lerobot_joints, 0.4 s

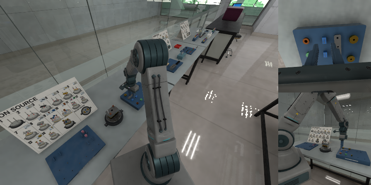R joints 8 29 5 108 -4 43 -122, 544 -34 98, 0 0 -100, 86 52 0, 28. Torso joints 534. Base. Camera -1 120 698, 65 -26 -71, -37 -93 0
{"j1.pos": 8.1, "j2.pos": 28.7, "j3.pos": 5.3, "j4.pos": 107.9, "j5.pos": -4.0, "j6.pos": 43.3, "j7.pos": -121.7, "grip.pos": 25, "t1.pos": 533.8, "forward.pos": 0.0, "left.pos": 0.0, "turn_left.pos": 0.0}

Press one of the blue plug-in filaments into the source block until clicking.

{"j1.pos": 8.2, "j2.pos": 29.0, "j3.pos": 5.3, "j4.pos": 108.0, "j5.pos": -4.1, "j6.pos": 42.7, "j7.pos": -121.8, "grip.pos": 25, "t1.pos": 533.8, "forward.pos": 0.1, "left.pos": 0.0, "turn_left.pos": 0.0}
